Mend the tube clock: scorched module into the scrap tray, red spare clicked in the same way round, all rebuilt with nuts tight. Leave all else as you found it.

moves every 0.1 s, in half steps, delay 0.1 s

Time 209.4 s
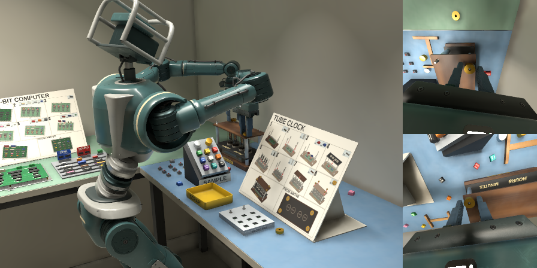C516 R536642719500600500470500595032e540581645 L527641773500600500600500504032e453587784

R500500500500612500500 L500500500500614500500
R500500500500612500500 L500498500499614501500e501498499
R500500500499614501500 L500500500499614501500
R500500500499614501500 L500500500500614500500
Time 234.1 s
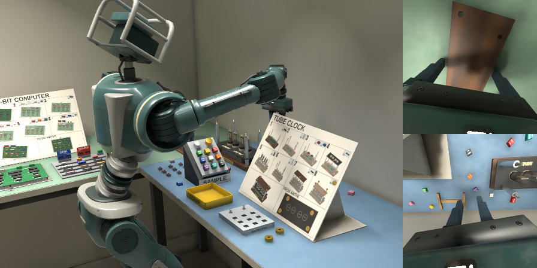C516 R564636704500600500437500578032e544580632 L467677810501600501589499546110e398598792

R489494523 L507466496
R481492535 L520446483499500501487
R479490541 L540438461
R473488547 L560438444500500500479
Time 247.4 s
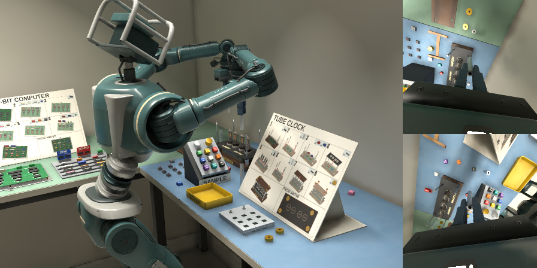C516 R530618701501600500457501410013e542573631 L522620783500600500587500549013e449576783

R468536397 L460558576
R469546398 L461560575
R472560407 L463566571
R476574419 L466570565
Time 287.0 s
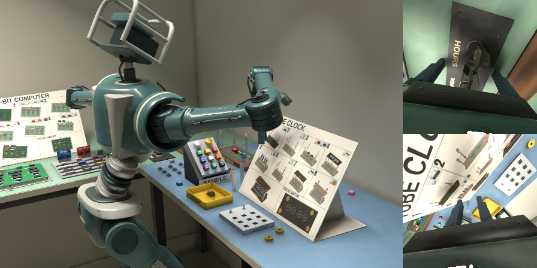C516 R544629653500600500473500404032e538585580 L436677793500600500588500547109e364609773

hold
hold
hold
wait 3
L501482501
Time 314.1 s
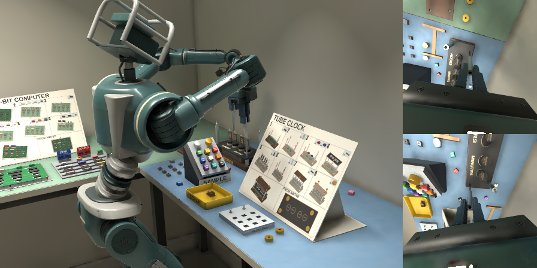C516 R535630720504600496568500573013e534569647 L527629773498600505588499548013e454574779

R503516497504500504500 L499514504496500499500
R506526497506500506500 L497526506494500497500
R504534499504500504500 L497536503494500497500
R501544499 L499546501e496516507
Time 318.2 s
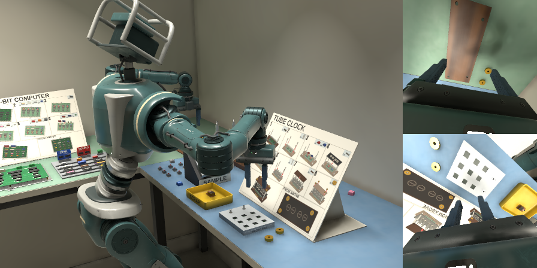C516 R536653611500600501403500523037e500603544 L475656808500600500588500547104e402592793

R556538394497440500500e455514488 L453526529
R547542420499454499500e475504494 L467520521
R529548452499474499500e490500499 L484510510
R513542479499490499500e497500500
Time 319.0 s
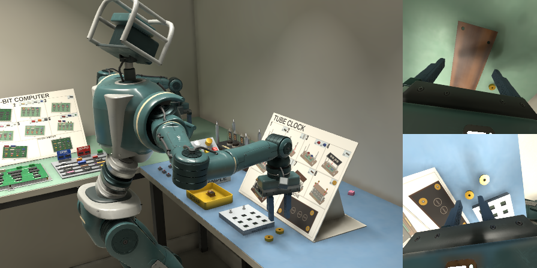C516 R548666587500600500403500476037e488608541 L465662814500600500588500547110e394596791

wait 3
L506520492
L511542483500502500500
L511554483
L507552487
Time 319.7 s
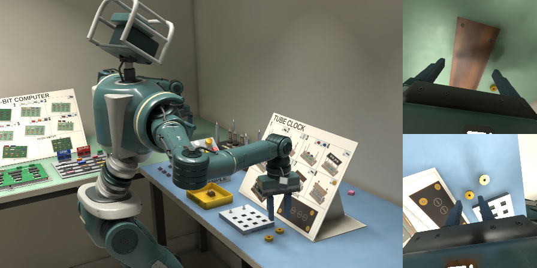C516 R547666587500600500403500476037e488608541 L466666812500600500588500547110e396596791

L504544493
L500534497
L500518500
L500506500
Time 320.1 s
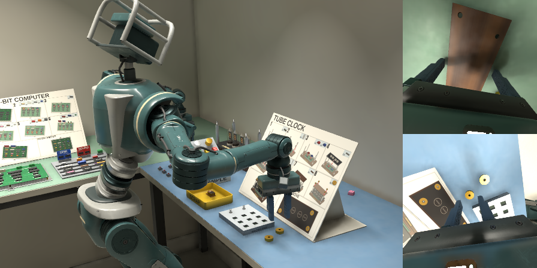C516 R548666587500600500403500476037e488608540 L467676811500600500589500547110e399597792

hold
L500500500500500500478
hold
hold
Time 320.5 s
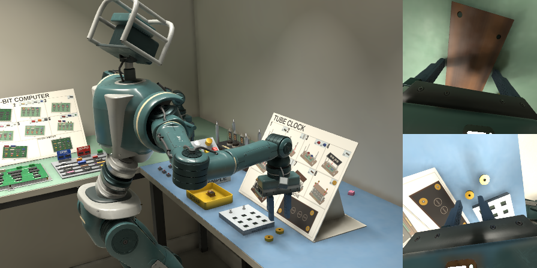C516 R548666587500600500403500476037e488608540 L467676811500600500589500546106e399597792

hold
hold
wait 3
L500484500
L500466500
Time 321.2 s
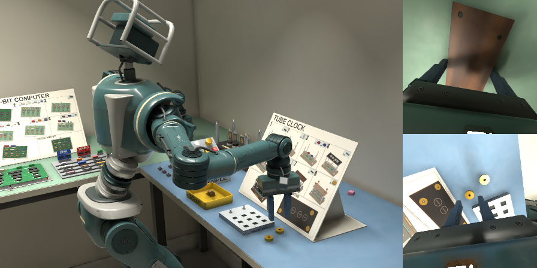C516 R548666587500600500403500476037e488608540 L467677811500600500589500547099e399597792

L501442499
L500426500
L501408501
L504398499
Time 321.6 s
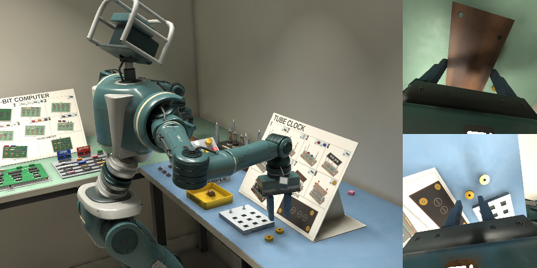C516 R548666587500600500403500476037e488608540 L467663811500600500589500546099e395596791

L511396492
L523400480
L543414461e537466506
L563432441e555458507
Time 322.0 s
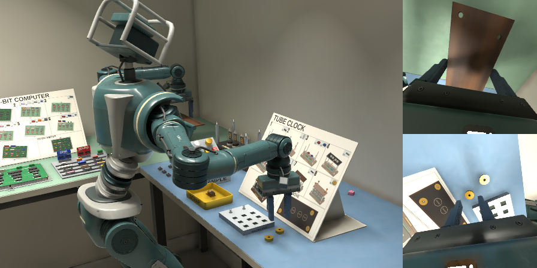C516 R547666587500600500403500476037e488608540 L469644809500600500589499546099e397593791

L578450428
L585468421
L588484416
L591494413499498499500e592466493
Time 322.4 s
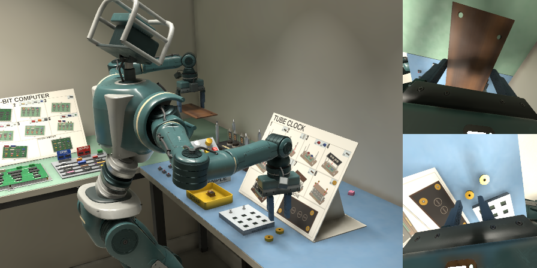C516 R548666587500600500403500476037e488608540 L485632794500600501589500546099e410585793

L594498413
L594500413
L594504413
L591504413e603482465
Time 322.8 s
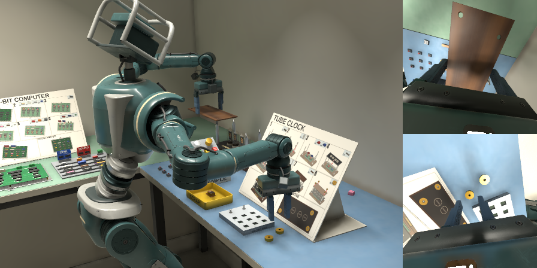C516 R548666587500600500403500476037e488608540 L504632775500600500588500547099e431579790

L590502414e598480457
L581504423
L560514444
L537522466
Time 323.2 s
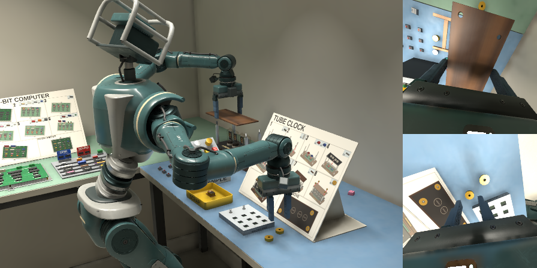C516 R548666587500600500403500476037e488608540 L524633756499600500588500547099e455576780

L517524486
L504522496
L500512500
L499504501
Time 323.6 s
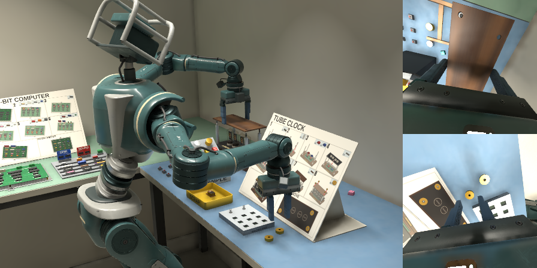C516 R548666587500600500403500476037e488608540 L528638753500600500588500547099e458578779

hold
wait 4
L500502500
L500504500
L499508501
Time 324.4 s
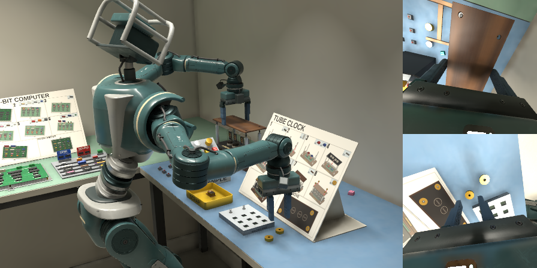C516 R548666587500600500403500476037e488608541 L528638753500600500588500547099e458578779

L499510501
L500510500
L500508500
hold
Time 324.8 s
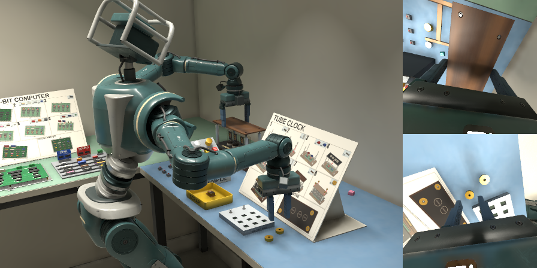C516 R548666587500600500403500476037e488608541 L528640753500600500588500547099e458580779

L500502500
hold
hold
L499500499507500490500
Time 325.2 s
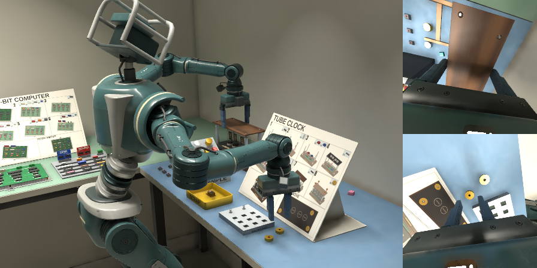C516 R548666587500600500403500476037e488608540 L528641753500600500588500547099e458580779

L499500499511500480500
L499502499507500484500
L499504499
L499508499e501496499
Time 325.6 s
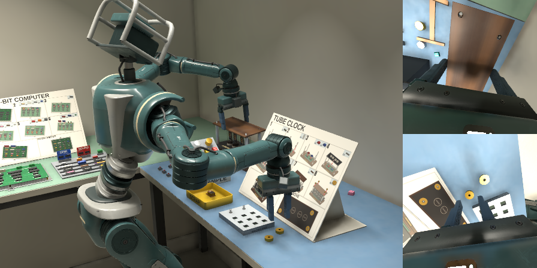C516 R547666587500600500403500476037e488608540 L527641753510599505588489547099e455579781

L499510499
L499510499494500511500
L500510500489500520500
L500508500491500514500
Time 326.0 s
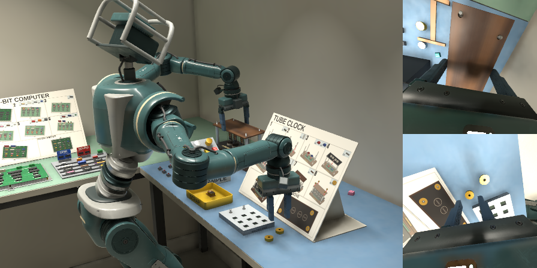C516 R547666587500600500403500476037e488607540 L527643753504600502588495547099e456579780

hold
L500502500500500500500
hold
hold
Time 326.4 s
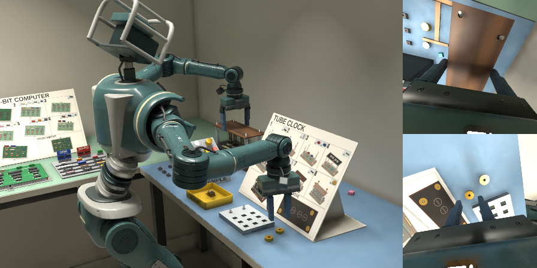C516 R547666587500600500403500476037e488607540 L528643753500600500588500547099e458580779

hold
L500504500
hold
hold
hold
L500502500501500499511
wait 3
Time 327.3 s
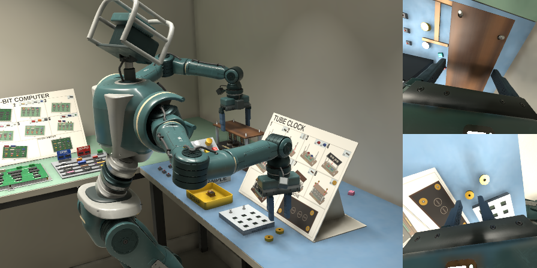C516 R548666587500600500403500476037e488608540 L528644753500600500588500547110e458580779

L500494500
L499474504500498500500
L496454510500488500486
L481452532500458500500
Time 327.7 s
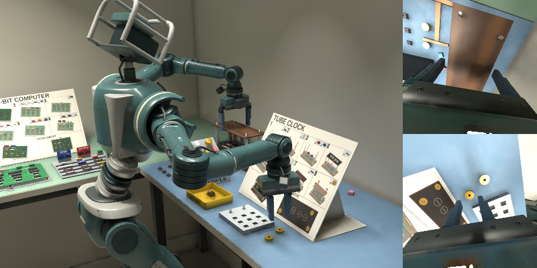C516 R548666587500600500403500476037e488608540 L527640753500600500587499549110e457579779

L467462558500426500475e456478518
L460470570500412500500e448478521
L460472570500410500480e449484520
L459474569500408500500e450488518
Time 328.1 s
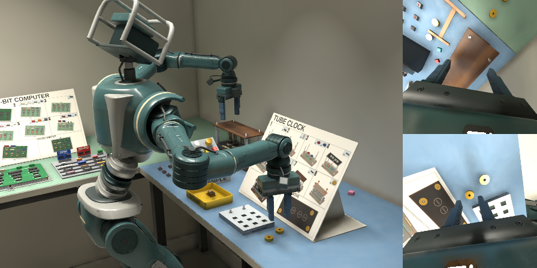C516 R548666587500600500403500476037e488608541 L522633763500600500558499582082e449575783

L459478572501408501483e450492515
L459486572501410501500e455496514
L460500570500410500484e456504515
L461528566500412500500e459512515
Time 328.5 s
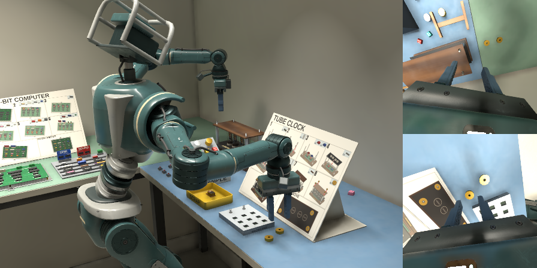C516 R548666587500600500403500476037e488608541 L513628778500600500494500600057e439573786

L463556562503418500492e465520515
L471584548503438500500e476530515
L480598534500458500500e487534513
L489608520500476500500
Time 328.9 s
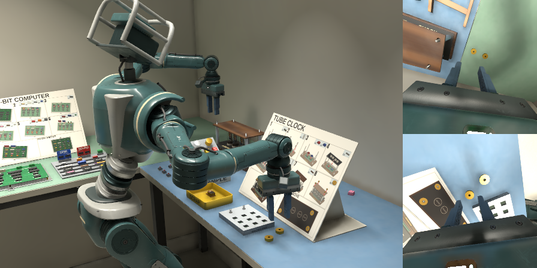C516 R548666587500600500403501476037e488608541 L506639791500600500441500581040e431578790

L493604510500486500500
L497584503
L499560501
L500532500
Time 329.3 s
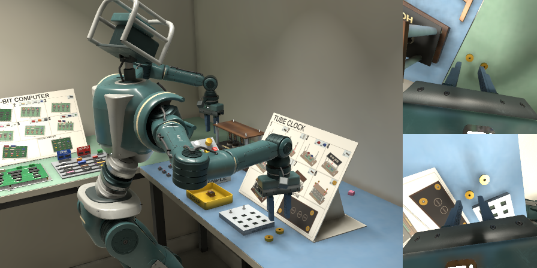C516 R548666587500600500403500476037e488608540 L504660794500600500431500572040e432586791

L500512500
hold
hold
hold
hold
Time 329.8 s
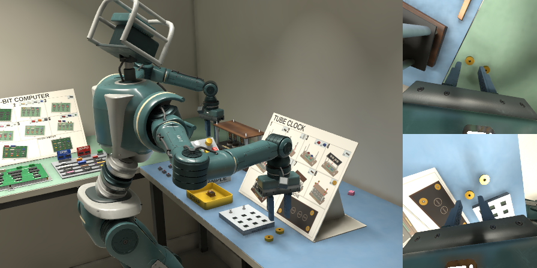C516 R548666587500600500403500476037e488608540 L504664794500600500431500572040e433588791

hold
R501516501 L499516499500500500496
R501532501500500500497 L499532499500500500494
R501540501 L499542499e513510499
R500540500 L500542500
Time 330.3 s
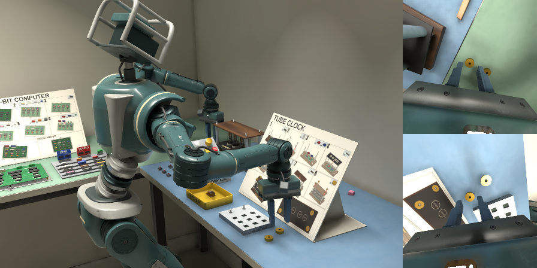C516 R548670587500600500403500476034e489607541 L504669794500600500431500572034e433589792

R500532500 L500534500
R500524500 L500526500
hold
R500504500 L501504499
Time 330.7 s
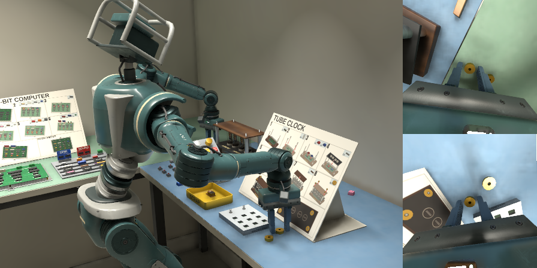C516 R548677587500600500403500476034e490607541 L504675794500600500431500572034e435591791

R500500500
R500500500500500500480 L499500499500500500480
hold
hold
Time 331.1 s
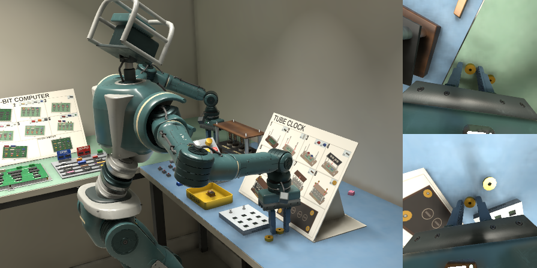C516 R548677587500600500403500476024e491606541 L504676794500600500431500572025e435591791

hold
hold
hold
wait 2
R500478500 L500486500
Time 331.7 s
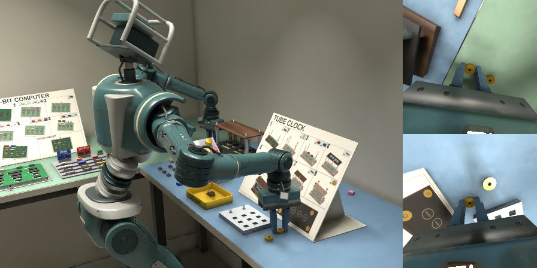C516 R548677587500600500403500476022e491606541 L504676794500600500431500572024e435591791

R499456501500498500500 L500472500500498500500
R494432514500492500500e499506501 L500460497500492500500
R487420532500484500500e506506503 L501456493500484500500
R474424568499470501500e530498507 L503452489500472500500
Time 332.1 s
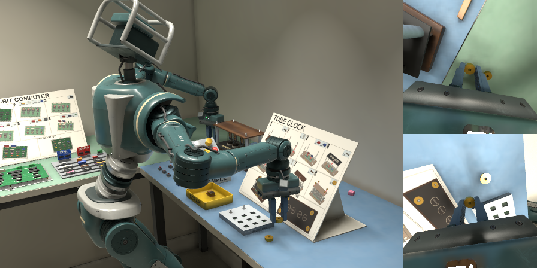C516 R547664590501600500405501470022e490607541 L504668793500600500427500568024e434588791

R463438599499454501500 L502448482500460500500
R458450617500446503500 L503450477500450500500
R463452624501442501500 L503454475501444501500
R474454627501442501500 L503456475501442501500e500474494
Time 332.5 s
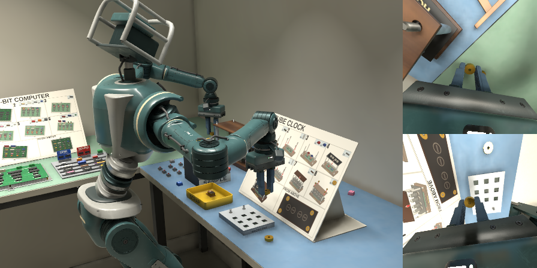C516 R540653610500600499419500442022e500604544 L504659789500600500410500544024e432585791

R484454629501440501500 L502456473500440500500e499470493
R492452629501440501500 L502458473500438500500
R496450630503440500500 L503458472501438499500
R501450632503440500500e581434619 L503456472501438499500
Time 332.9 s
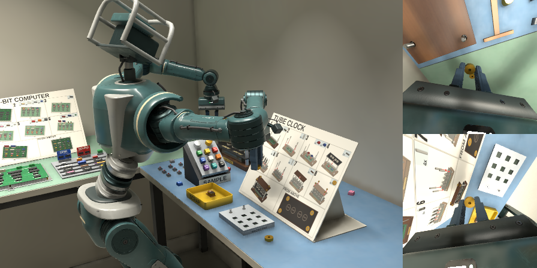C516 R537642637500600499451499413022e524591560 L505650783500600500400500501024e432579790

R504452632501440501500e567438625 L502456473500438500500
R504452629501440501500e552448626 L503458475500440500500
R502452630503438500500e539460627 L503458472500440500500
R504452629503440500500e525464627 L503460472500438500500
